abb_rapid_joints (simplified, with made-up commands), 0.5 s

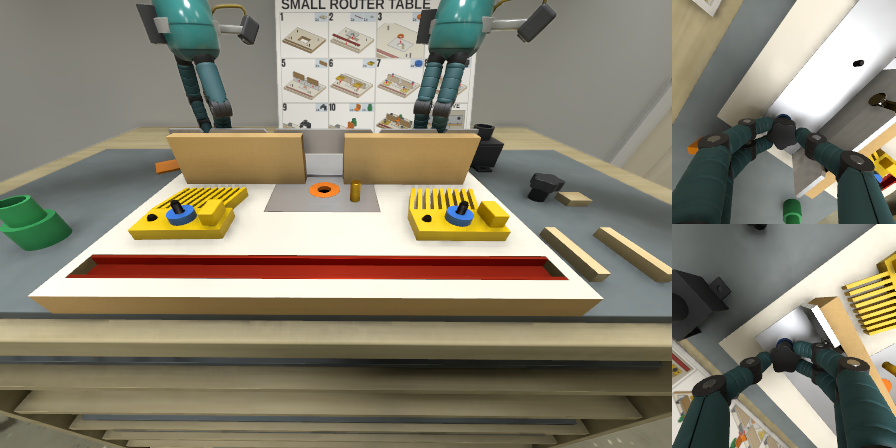R joints 86 48 -54 93 -101 100 92, 528 -142 83, 0 0 -100, -84 54 0, 23, tips 0 -21 145, 12 18 146, -12 19 147. L joints 98 58 -75 94 -89 85 -85, 529 168 83, 0 1 -100, -80 -60 -1, 22, tips 0 20 145, 12 -19 146, -12 -19 146. Torso joints 432. Base. Head 0 38. Camera 189 0 180, 79 0 -62, 0 -100 0
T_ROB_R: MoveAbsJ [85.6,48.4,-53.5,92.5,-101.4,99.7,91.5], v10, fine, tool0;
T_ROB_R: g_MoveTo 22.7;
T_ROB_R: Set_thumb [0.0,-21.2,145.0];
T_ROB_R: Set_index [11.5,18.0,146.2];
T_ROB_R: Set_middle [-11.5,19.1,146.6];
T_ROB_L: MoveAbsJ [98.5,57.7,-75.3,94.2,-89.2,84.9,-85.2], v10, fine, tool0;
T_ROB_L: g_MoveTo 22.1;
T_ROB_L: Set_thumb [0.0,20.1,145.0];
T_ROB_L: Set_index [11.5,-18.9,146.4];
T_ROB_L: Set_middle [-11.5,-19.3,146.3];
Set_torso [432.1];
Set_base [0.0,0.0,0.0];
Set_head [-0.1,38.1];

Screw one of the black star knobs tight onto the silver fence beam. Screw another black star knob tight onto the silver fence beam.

T_ROB_R: MoveAbsJ [85.3,48.4,-53.2,93.3,-101.9,99.8,98.1], v10, fine, tool0;
T_ROB_R: g_MoveTo 7.4;
T_ROB_R: Set_thumb [0.0,3.6,133.8];
T_ROB_R: Set_index [11.5,1.0,139.2];
T_ROB_R: Set_middle [-11.5,-0.5,138.7];
T_ROB_L: MoveAbsJ [98.4,57.7,-75.2,94.3,-89.4,85.0,-91.1], v10, fine, tool0;
T_ROB_L: g_MoveTo 6.8;
T_ROB_L: Set_thumb [0.0,-4.1,133.9];
T_ROB_L: Set_index [11.5,1.6,138.3];
T_ROB_L: Set_middle [-11.5,0.2,138.9];
Set_base [0.0,0.1,0.0];
